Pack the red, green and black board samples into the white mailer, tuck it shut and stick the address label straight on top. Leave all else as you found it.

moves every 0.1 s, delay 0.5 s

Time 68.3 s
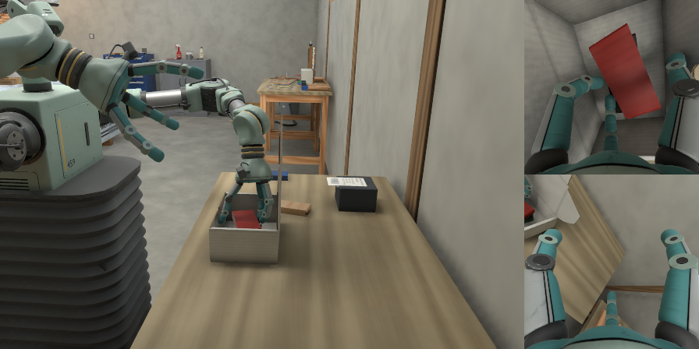C518 R463534423588546508525467409142t500418647i571541647m429541647e362520369 L495612499506595469402499478071t500588644i519488646m483488647e462546580

R505500455535520503500e495531491
R506504450541522504500e497537490 Lm493499501
R507509448546523505500e500543490 Lm494498502
R509515448551524507500e506546491 Lm494497502
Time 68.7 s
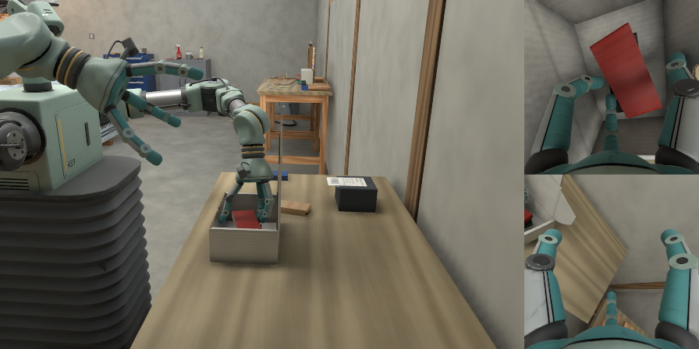C518 R464533417588546506517480404142t500418647i571541647m429541647e361524368 L496612499506595469402500478071t500588644i519488646m482489647e462546580

R512522451556523509500e511551491 Lm497498502
R517529457560523511500e517552495 Lm498498502
R522534466563521513500e526554496 Lm500498502
R528538477564519516500e535552500
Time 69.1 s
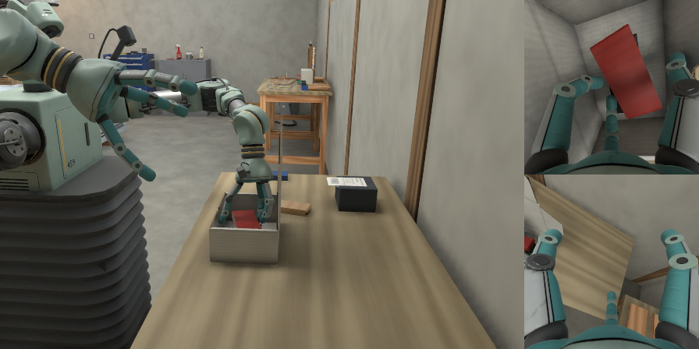C518 R466534402588547506496520402142t500418647i571541647m429541647e360535365 L495612498506595469402500479072t500588644i519488646m481489646e462546580

R534540490564516518500e543549504 Lm500498501
R540539505563512521500e552544508 Lm499498501
R546536521561509524500e561539513 Lm498498501
R550530536559505528500e569531518 Lm496498501
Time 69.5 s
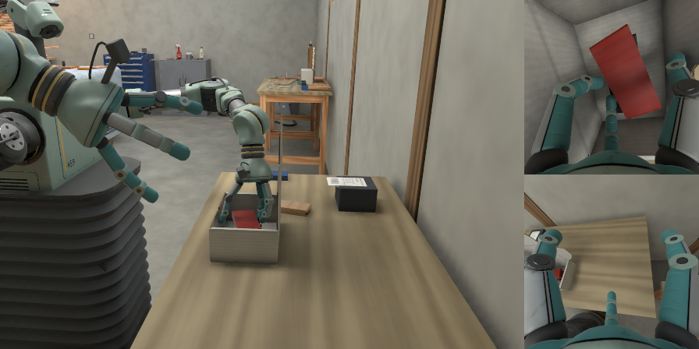C518 R470541389586550514473565429142t500418647i571541647m429541647e362547363 L495612498506595469402500478072t500588644i519488646m481488647e462546580

R552524550555502531500e574522523 Lm494498502
R552518562550499534500e577512528 Lm492499502
R549513572543497536500e576503532 Lm491499502
R544508579536495538500e574494536
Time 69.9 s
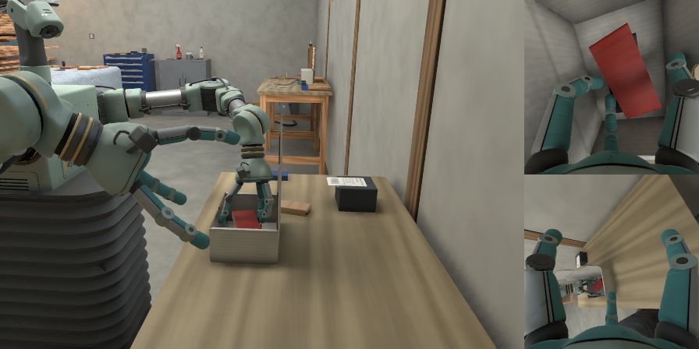C518 R482555387578549538447585499142t500418647i571541647m429541647e378566364 L495612499506595469402500478071t500588644i519488646m483488647e462546580

R537504581529493538500e572486539 Lm491499502
R530500580522493537500e564481540
R523497576516493534500e557476539 Lm493498502
R517494570511494531500e550474538 Lm495498502
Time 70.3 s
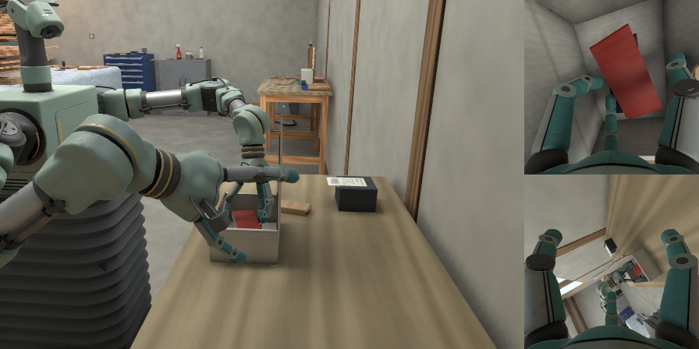C518 R498562404562544565423550539142t500418647i571541647m429541647e401571372 L495612498506595469402500478072t500588644i519488646m482488647e462546580

R512492562507495528500e543472536 Lm497498502
R508491554504496525500e537472534 Lm498498502
R505491546502497522500e531473532 Lm499498502e501502497
R503491538500498519500e526477528
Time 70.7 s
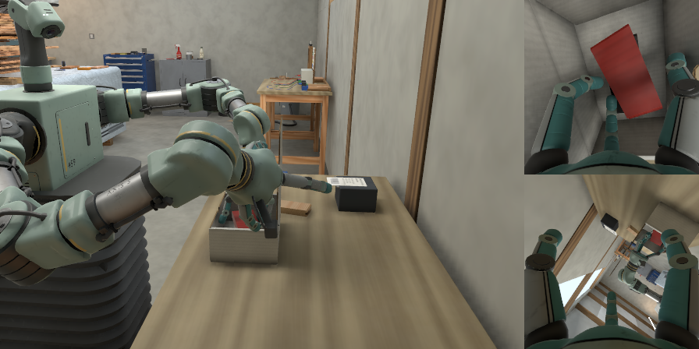C518 R508564429538544582409503541142t500418647i571541647m429541647e421567383 L496612498506595469402500479073t500588644i519488646m481489647e462546580

R502492530500498515500e521480525 Le501503497
R501493523499499511500 Lm497498501
R500494516499499507500 Lm496498501
R499495510499500504500 Lm495498501
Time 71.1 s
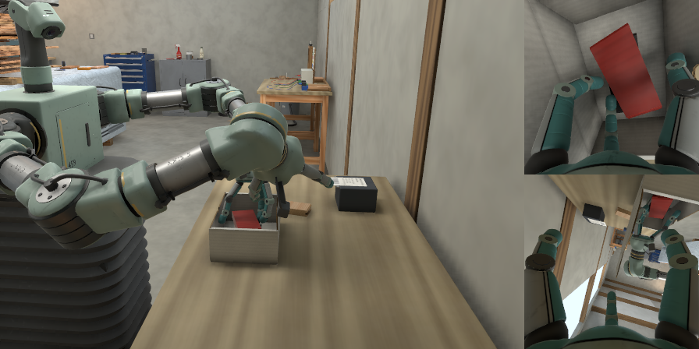C518 R511562445522546586410477536142t500418647i571541647m429541647e431560391 L495612499506595469402500478072t500588644i519488646m482488647e462546580

Lm494498502
hold
Lm494497502
hold
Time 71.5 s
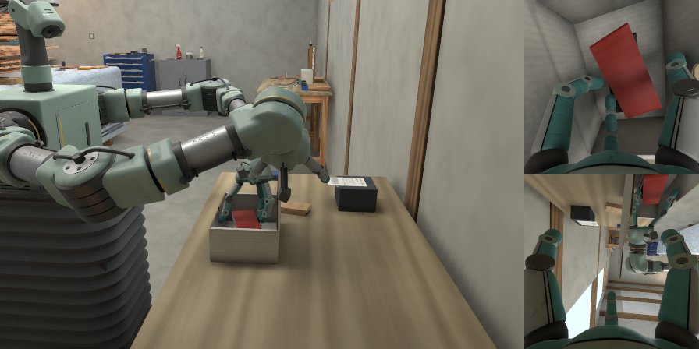C518 R512560455512550586414461534142t500418647i571541647m429541647e438553399 L495612499506595469402500478072t500588644i519488646m482488647e462546580

Lm494498502
Lm495498502
Lm496499502
hold
R498498503 Lm497499502
R497498503 Lm497499502
hold
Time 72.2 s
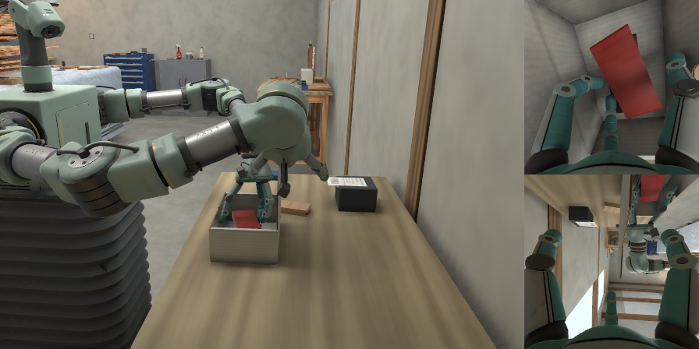C518 R512559456511550586415460534142t500418647i571541647m429541647e438552400 L495611499506595469402500478072t500588644i519488646m481488647e462546580

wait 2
Lm496498501
Lm495498501
Rt500503500i497498500m503498500 L498500500m495497501
Rt500512500i490494500m510494500 L499491500
